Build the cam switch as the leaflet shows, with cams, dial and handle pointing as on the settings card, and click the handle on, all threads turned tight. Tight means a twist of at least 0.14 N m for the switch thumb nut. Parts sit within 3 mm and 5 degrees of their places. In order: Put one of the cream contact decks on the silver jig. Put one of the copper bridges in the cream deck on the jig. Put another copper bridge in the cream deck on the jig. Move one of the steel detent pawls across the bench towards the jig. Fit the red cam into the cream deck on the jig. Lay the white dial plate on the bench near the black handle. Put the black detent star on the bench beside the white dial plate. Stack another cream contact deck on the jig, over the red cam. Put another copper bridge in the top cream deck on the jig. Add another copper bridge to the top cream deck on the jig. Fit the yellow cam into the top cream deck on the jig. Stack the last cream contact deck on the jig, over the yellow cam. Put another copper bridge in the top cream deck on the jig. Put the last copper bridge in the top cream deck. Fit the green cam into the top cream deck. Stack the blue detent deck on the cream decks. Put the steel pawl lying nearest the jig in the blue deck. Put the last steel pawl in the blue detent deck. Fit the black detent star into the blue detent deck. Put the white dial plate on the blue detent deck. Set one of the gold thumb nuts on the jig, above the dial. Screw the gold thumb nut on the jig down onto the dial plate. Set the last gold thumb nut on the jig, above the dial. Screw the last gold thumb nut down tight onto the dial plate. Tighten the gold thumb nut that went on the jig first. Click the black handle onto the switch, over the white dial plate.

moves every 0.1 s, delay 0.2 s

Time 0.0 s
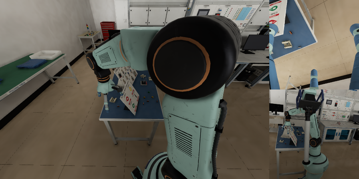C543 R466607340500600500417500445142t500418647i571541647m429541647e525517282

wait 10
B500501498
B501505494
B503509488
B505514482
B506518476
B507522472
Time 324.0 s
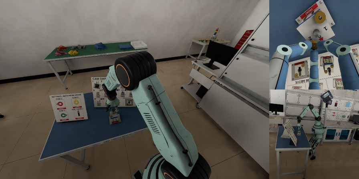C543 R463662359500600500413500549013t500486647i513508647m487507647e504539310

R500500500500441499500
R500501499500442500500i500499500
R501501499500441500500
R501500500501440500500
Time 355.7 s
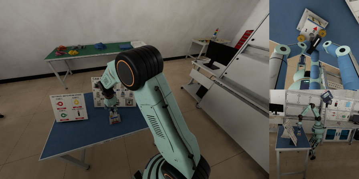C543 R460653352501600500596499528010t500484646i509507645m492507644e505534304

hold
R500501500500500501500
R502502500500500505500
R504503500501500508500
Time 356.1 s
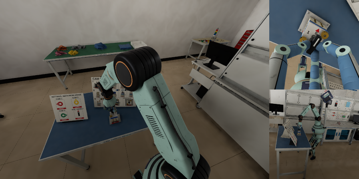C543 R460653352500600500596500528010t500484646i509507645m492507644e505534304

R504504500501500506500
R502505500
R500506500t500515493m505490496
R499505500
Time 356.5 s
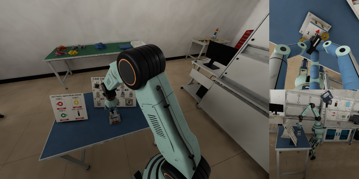C543 R461655352492600501596507528010t500484647i509507645m492507644e508533304

hold
hold
hold
R500503500
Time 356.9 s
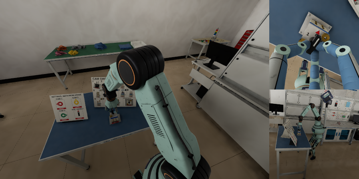C543 R461657352492600501596507528009t500484647i509507645m492507644e507533305

R500505500i492488493m504490496
R500506500
R500506500
R500506500
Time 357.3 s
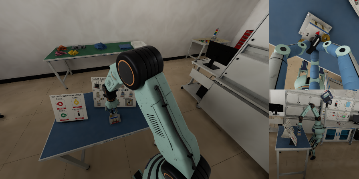C543 R461658352492600501596507528010t500484647i509507645m492507644e507534305

R500505500
R500508500
R500511500
R500511500t500514493i488492493m510492493
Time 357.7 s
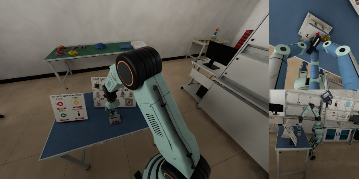C543 R461660353492600501596508528009t500484646i509507645m492507644e506535306

hold
R500507500
R500503500
R500500500
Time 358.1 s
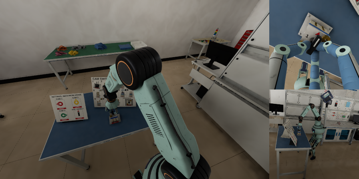C543 R461660353492600501596508528010t500485646i509508645m492507644e506535306

R500497500
hold
hold
R500499500t500511495i491493494m508493495
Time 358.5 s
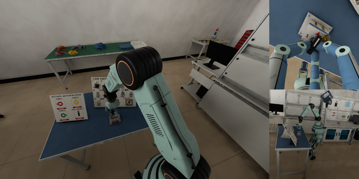C543 R461659352492600501596507528010t500484646i509508645m492507644e506535306

Rt500504498i497497498m503498498
R500497500t500499500i501501500m499501500
R500493500
R500485500t500498500i503501500m497501500
R501478499t500496500i505502500m496502500
R505473494t500490500i512505501m488505502
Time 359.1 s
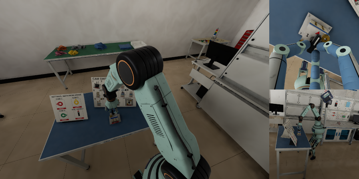C543 R461655352492600501596507528014t500482647i510509645m491509644e508533304

R511469488t500491500i512505501m487505502
R519471480
R523477476t500497500i506502501m494502501
R515487483
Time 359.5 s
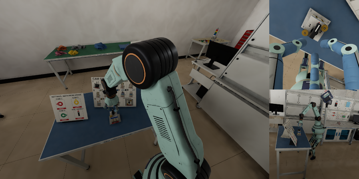C543 R467642346492600501596507528037t500473647i522514646m478514646e515525296

R505496494m498500500
R500501500i501500500
Rm499500500
hold
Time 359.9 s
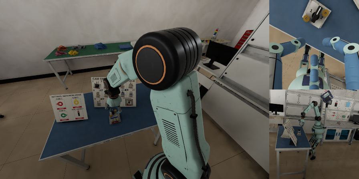C543 R469640343492600501596507528040t500472647i524514647m476514646e519522292

hold
hold
hold
hold
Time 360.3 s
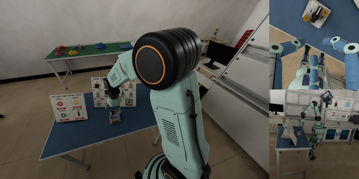C543 R469640343492600501596507528040t500472647i524514646m476514646e519522292

hold
hold
hold
hold
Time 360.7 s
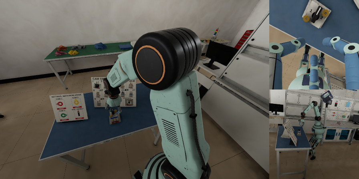C543 R469640343492600501596507528040t500472647i524514646m476514646e519522292

hold
hold
hold
hold
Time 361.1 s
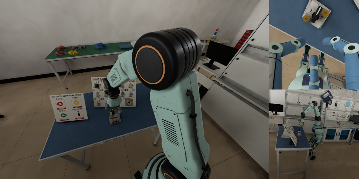C543 R469640343492600501596507528040t500472647i524514646m476514646e519522292

done
